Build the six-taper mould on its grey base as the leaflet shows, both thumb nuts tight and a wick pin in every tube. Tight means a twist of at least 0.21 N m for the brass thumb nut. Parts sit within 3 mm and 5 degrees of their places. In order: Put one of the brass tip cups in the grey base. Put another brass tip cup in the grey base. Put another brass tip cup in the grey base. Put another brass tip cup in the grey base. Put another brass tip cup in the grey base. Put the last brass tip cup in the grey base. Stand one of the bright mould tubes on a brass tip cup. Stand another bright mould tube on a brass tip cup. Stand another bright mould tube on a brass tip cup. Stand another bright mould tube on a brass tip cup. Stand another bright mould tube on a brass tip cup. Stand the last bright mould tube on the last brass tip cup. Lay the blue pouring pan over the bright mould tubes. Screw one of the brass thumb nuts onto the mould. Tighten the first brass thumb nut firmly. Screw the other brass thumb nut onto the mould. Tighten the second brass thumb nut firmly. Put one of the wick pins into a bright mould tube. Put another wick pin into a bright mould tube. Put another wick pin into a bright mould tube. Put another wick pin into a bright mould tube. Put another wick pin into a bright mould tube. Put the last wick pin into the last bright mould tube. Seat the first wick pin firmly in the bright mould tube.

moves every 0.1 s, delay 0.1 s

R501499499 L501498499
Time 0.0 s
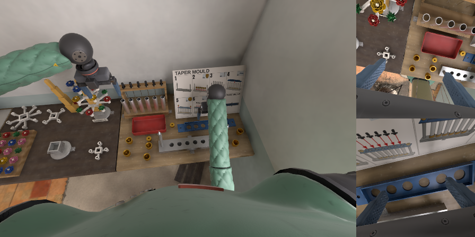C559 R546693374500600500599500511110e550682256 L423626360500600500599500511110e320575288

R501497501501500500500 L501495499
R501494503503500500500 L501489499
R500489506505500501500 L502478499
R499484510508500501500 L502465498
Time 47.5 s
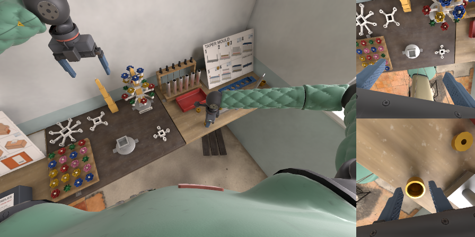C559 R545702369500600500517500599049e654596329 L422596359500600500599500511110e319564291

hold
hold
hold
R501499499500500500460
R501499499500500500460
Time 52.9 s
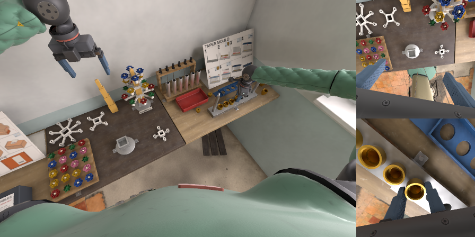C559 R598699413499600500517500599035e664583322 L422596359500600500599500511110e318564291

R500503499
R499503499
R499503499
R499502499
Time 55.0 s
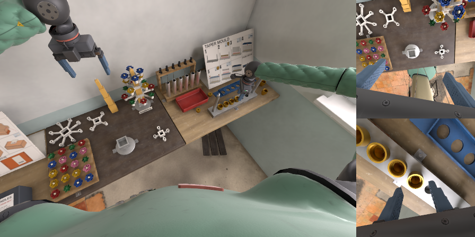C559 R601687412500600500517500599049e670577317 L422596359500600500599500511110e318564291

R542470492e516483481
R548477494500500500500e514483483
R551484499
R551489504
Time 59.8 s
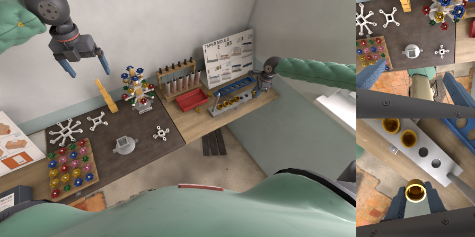C559 R615682412501600500517500599035e673574312 L422596360500600500599500511110e318565291

R475520523
R486525513e479518523
R495522504e485513516
R498513500e489509511
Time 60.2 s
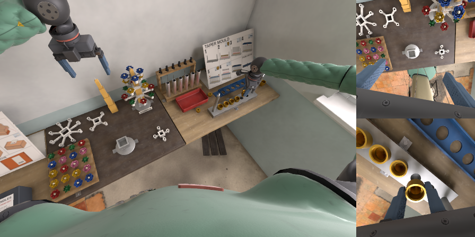C559 R608692418500600499517500599035e666579320 L422596359500600500599500511110e318564291

R500505498501500500500
hold
hold
hold
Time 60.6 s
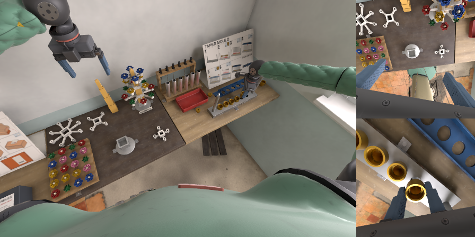C559 R608694419500600500517500599035e666580321 L422596359500600500599500511110e318565291

hold
R499500499
R499502499
R499503498
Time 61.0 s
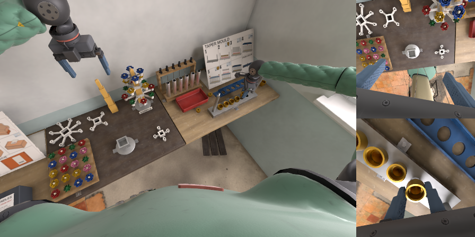C559 R608695418500600500517500599035e666581321 L422596359500600500599500511110e318565291

R500502498
R500502499
R499503499
R499503499
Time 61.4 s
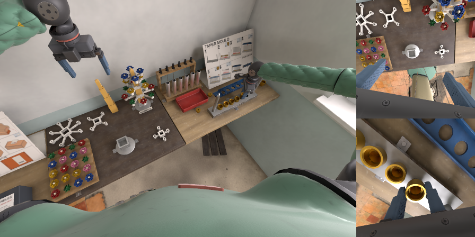C559 R608698418500600500517500599035e665582321 L422596359500600500599500511110e318564291

R499503499
R499502499
R499502499
R499502499
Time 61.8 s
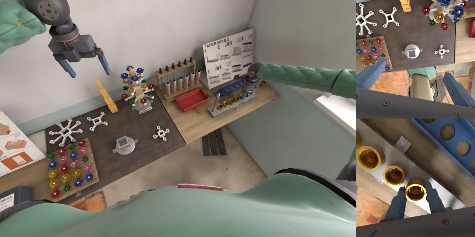C559 R608699418500600500517500599035e665583322 L422596359500600500599500511110e318565291

R499503499
R499503499
R499503499
R499497499
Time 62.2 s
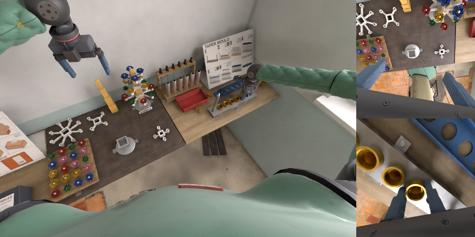C559 R608701419500600500517500599035e664584323 L422596359500600500599500511110e318565291

hold
hold
hold
hold
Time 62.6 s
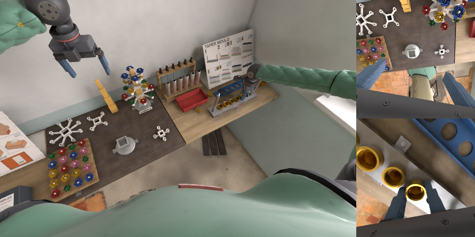C559 R608701418500600500517500599035e664584322 L422596359500600500599500511110e318565291

hold
R499497499500500500514
hold
hold
hold
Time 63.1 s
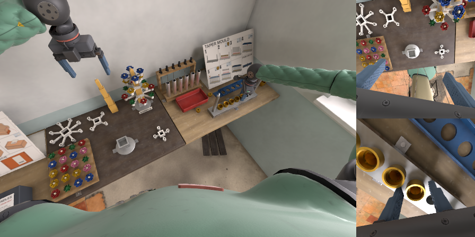C559 R608700419500600500517500599049e664584322 L422596359500600500599500511110e318565291

R500494498
R500486498
R500475502501505501500
R501462509501517503500
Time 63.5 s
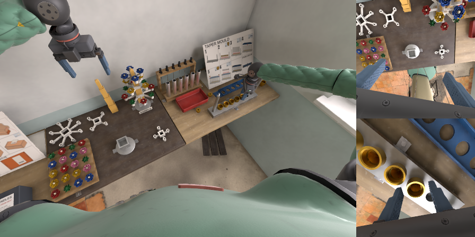C559 R608695419500600500520500598049e666582321 L422596359500600500599500511110e318565291

R504455520502527505500
R510456532503533507500e498490507
R516465540504535507500
R524473544504535506500
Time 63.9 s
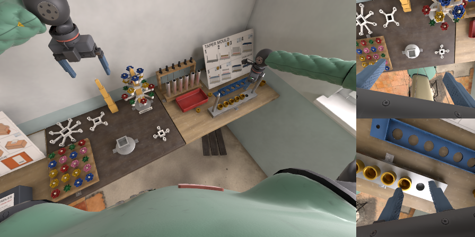C559 R612679431492600506560500580049e667577321 L422596359500600500599500511110e318565291

R532482543505536505500
R541492537506536504500
R547501528507535503500
R552508522508536503500e495507504
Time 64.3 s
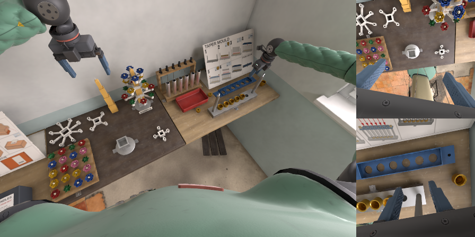C559 R628676447492598518592500540049e666578321 L422596359500600500599500511110e318564291

R553515516508536502500
R551523511508535500500
R544529507508534499500
R531531503507529499500
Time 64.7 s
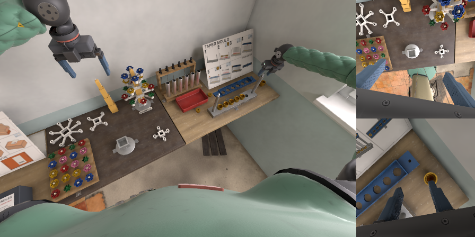C559 R649685453503595530599501489049e665582321 L422596359500600500599500511110e318565291

R519529500505521499500
R508522499503511498500
R501512498e488510513
hold
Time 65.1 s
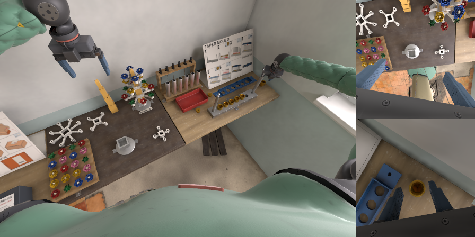C559 R655695453510594533595500470049e663586321 L422596359500600500599500511110e318564290

R499498499500499500500
hold
hold
R499502498
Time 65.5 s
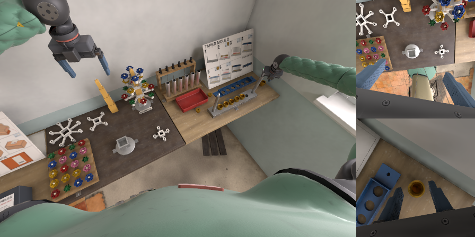C559 R655695454510594533596500470049e663586322 L422596359500600500599500511110e318565291

R499507498
R498512498
R498514499
R499512498
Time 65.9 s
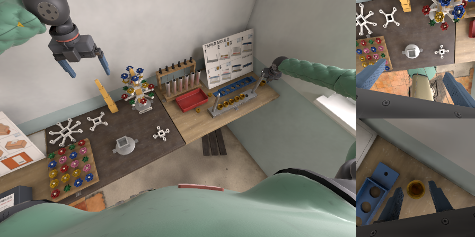C559 R654701454510594533596500471049e661589323 L422596359500600500599500511110e318565291

R499507498
R500502498
hold
hold
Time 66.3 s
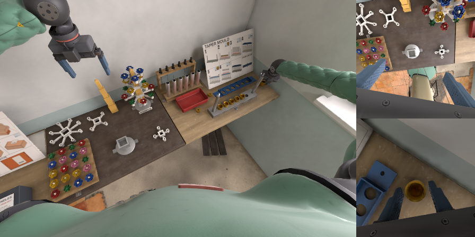C559 R654703453510594533596500471049e661590323 L422596359500600500599500511110e318565291

R499497499500500500460
R499497499500500500460
R499498499500500500460
R499498499500500500465
R499496499
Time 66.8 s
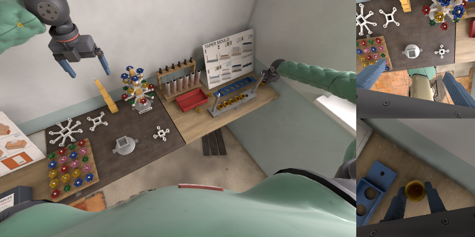C559 R655703453510594533596500471035e660590323 L422596359500600500599500511110e318565291

R499490499
R499480497500501500500
R501467488500503500500
R502459478501504500500e519478486
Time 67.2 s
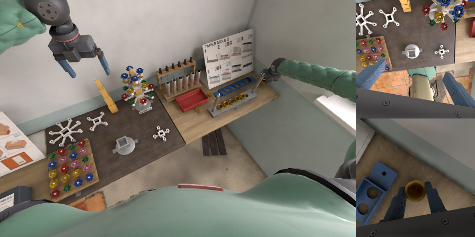C559 R654696451510594532595500469035e664586320 L422596359500600500599500511110e318564290

R502462464500504500500
R501470453500505500500
R499480445500505500500
R496489444500504500500
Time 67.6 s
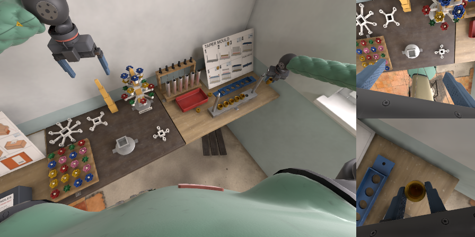C559 R655684435513594532593500462035e676575306 L422596359500600500599500511110e318564291

R489494445499504500500
R481496451499505500500
R468497465500505500500e503495495
R459496481500504500500e496503508
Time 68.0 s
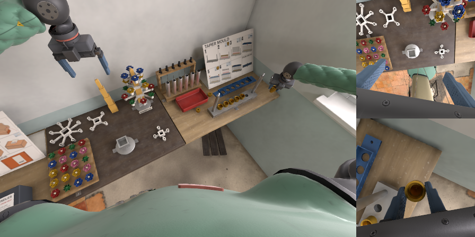C559 R648682416515594531590500456035e682570295 L422596360500600500599500511110e318565292

R450496499499504500500e488512522
R447499510499505500500e481519533
R450504519500505500500
R455510521500504500500
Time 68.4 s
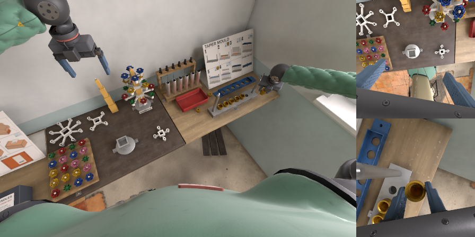C559 R627683419517594529587500450035e677576305 L422596360500600500599500511110e318565292

R469518516500503500500
R481523510501503500500
R492520503
R498512500
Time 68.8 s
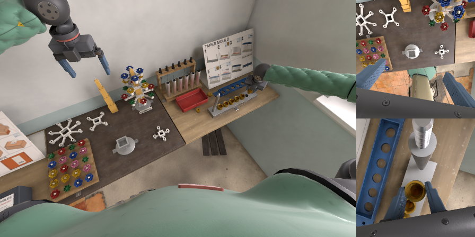C559 R618691424518594529585500447035e671583312 L422596359500600500599500511110e318564291

R499505499
hold
hold
hold
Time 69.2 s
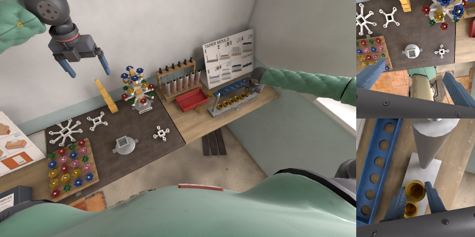C559 R618694424518594529585500447035e670584313 L422596359500600500599500511110e318565291

R499499499
R499501499
R500502498
R500503498
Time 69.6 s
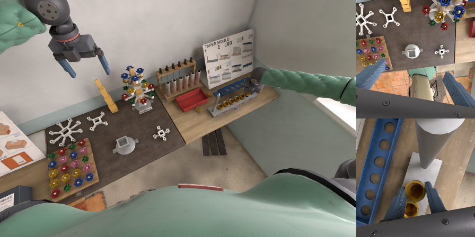C559 R618695424518594529585500447035e670585313 L422596359500600500599500511110e318565291

R499503499
R499502499
R499502499
R499502499
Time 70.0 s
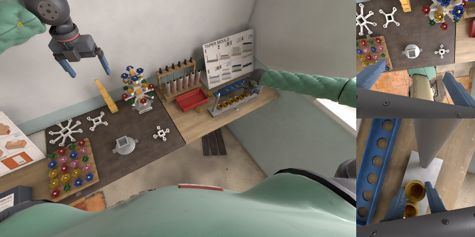C559 R618697424518594529585500447035e669586313 L422596359500600500599500511110e318565291

R499502499
R499502499
R499503499
R499503499
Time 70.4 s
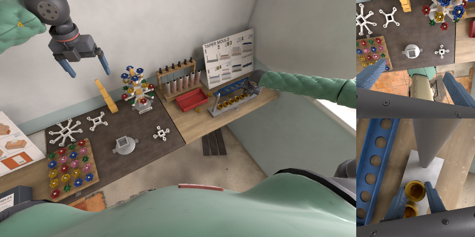C559 R618699424518594529585500447035e669587314 L422596359500600500599500511110e318565291

R499503499e493503509
R499503499
R499503499
R499498499
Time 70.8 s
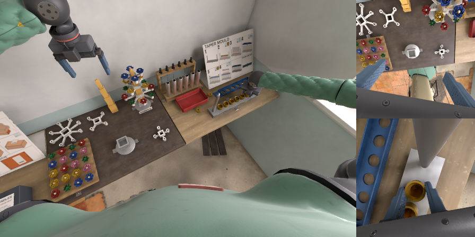C559 R618701425518594529585500447035e668587315 L422596360500600500599500511110e318565292

R499497499
hold
hold
hold
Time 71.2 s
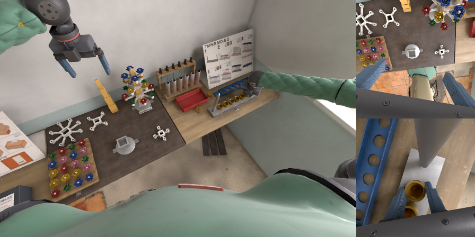C559 R618700424518594529585500447035e668586314 L422596360500600500599500511110e318565291

hold
R499497499500500500514
hold
hold
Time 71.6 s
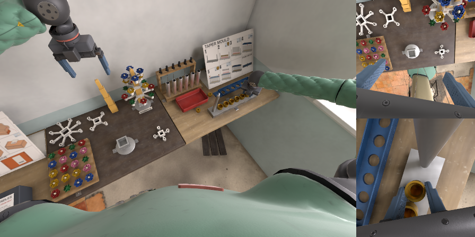C559 R618700424518594529585500447049e668587315 L422596359500600500599500511110e318565291

hold
R500497498
R500490498
R499481499500500500491
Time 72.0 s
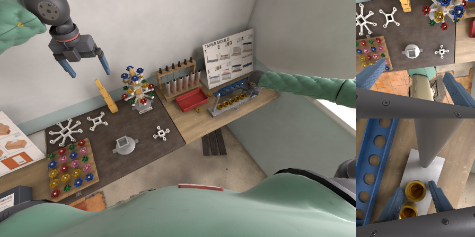C559 R618699424518594529585500447049e669586314 L422596359500600500599500511110e318565291

R493468501499501501500
R484457503497502502500
R472455508496502503500
R460461513495502503500e482497528
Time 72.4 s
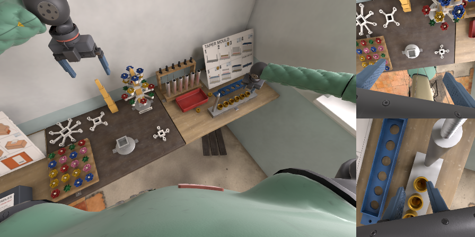C559 R610682427515596524583501445040e669582315 L422596360500600500599500511110e318565291

R452469515495502503500e475501535
R449473516495502503500
R447476516495502503500
R448477515496502503500
